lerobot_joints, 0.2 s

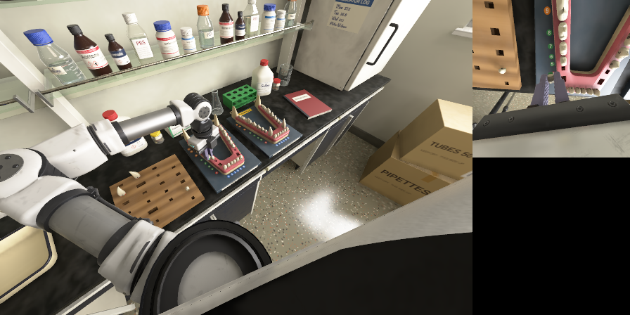R joints -53 102 92 121 81 83 78, 649 -53 115, -1 0 -100, 58 -82 -1, 12. Torso joints 627. Base. Camera 240 -25 611, 57 -21 -79, -34 -94 0
{"j1.pos": -53.4, "j2.pos": 101.7, "j3.pos": 91.8, "j4.pos": 121.2, "j5.pos": 80.6, "j6.pos": 82.8, "j7.pos": 77.7, "grip.pos": 11, "t1.pos": 627.0, "forward.pos": 0.0, "left.pos": 0.0, "turn_left.pos": 0.0}

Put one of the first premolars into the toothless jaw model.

{"j1.pos": -49.1, "j2.pos": 101.0, "j3.pos": 92.2, "j4.pos": 119.4, "j5.pos": 81.4, "j6.pos": 82.8, "j7.pos": 82.3, "grip.pos": 8, "t1.pos": 627.0, "forward.pos": 0.0, "left.pos": 0.1, "turn_left.pos": 0.0}
